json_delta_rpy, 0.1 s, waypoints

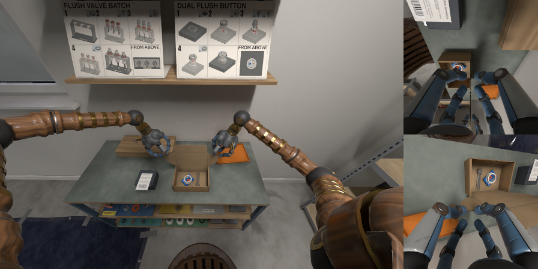R 640 -182 241, 4 34 -94, 79 56 24, 31, tips 0 -26 179, 26 0 179, 0 25 179, -25 0 179. L 687 157 241, -5 -34 -94, 79 56 -24, 32, tips 0 26 179, 26 0 178, 0 -26 179, -26 0 179. Base. Camera 120 -11 916, 71 -9 -70, -13 -99 0

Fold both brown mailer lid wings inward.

{"right": {"position": {"x": 3.4, "y": -1.7, "z": -0.1}, "rotation": {"roll": -0.4, "pitch": -0.4, "yaw": -0.2}, "thumb": {"thumb_x": 0.0, "thumb_y": -0.1, "thumb_z": 0.0}, "index": {"index_x": 0.4, "index_y": 0.0, "index_z": 0.2}, "middle": {"middle_x": 0.0, "middle_y": 0.7, "middle_z": 0.0}, "ring": {"ring_x": 0.3, "ring_y": 0.0, "ring_z": -0.2}}, "left": {"position": {"x": 3.3, "y": -2.7, "z": -0.1}, "rotation": {"roll": 0.0, "pitch": -0.3, "yaw": 0.1}, "thumb": {"thumb_x": 0.0, "thumb_y": 0.2, "thumb_z": 0.1}, "index": {"index_x": 0.3, "index_y": 0.0, "index_z": 0.1}, "middle": {"middle_x": 0.0, "middle_y": -0.4, "middle_z": -0.5}, "ring": {"ring_x": -0.3, "ring_y": 0.0, "ring_z": -0.5}}, "base": {"forward": -2.2, "left": 1.6, "turn_left": 0.0}}
